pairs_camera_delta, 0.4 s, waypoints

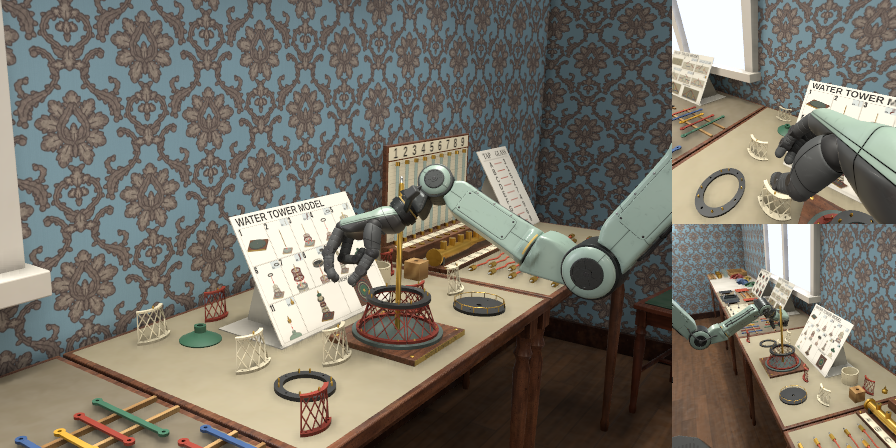R 16 101 1412, -32 93 -20, -88 -21 42, 23, tips 20 35 148, 31 77 150, 8 78 150, -13 48 80. Base. Camera 1348, 1 -98 -22

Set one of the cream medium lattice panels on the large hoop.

position x=-1 y=+78 z=+26 rotation rx=-2.0 ry=-1.4 rz=+0.5 grip=+1 thumb thumb_x=+0 thumb_y=+0 thumb_z=+0 index index_x=+0 index_y=+1 index_z=+0 middle middle_x=+0 middle_y=+0 middle_z=-1 ring ring_x=+0 ring_y=+0 ring_z=+0 | base forward=+0 left=+0 turn_left=+0.0
